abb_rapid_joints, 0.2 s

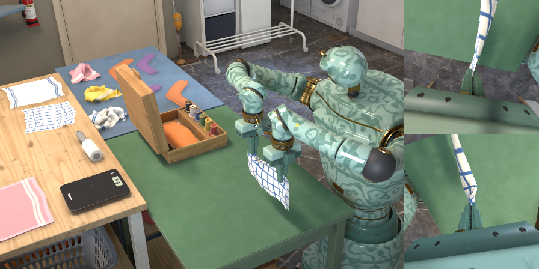R joints 130 24 -90 97 152 -118 25, 495 -70 1013, 1 1 -100, 100 -1 1, 3. L joints 130 29 -91 98 154 -121 22, 502 107 1013, -1 -1 -100, -100 0 1, 2. Torso joints 181. Base. Camera 1260 1152 1966, -36 -77 -52, -89 46 -5
T_ROB_R: MoveAbsJ [130.2,23.6,-90.1,97.3,152.3,-118.1,25.3], vmax, fine, tool0;
T_ROB_R: g_MoveTo 2.8;
T_ROB_L: MoveAbsJ [130.3,28.8,-90.9,97.9,154.4,-120.5,21.6], vmax, fine, tool0;
T_ROB_L: g_MoveTo 2.1;
Set_torso [180.5];
Set_base [0.0,0.0,0.0];

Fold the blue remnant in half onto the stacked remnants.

T_ROB_R: MoveAbsJ [130.2,23.9,-90.0,97.5,152.2,-118.1,25.2], vmax, fine, tool0;
T_ROB_R: g_MoveTo 5.5;
T_ROB_L: MoveAbsJ [130.3,28.5,-90.9,97.7,154.4,-120.5,21.7], vmax, fine, tool0;
T_ROB_L: g_MoveTo 2.9;
Set_base [0.0,-9.2,0.0];
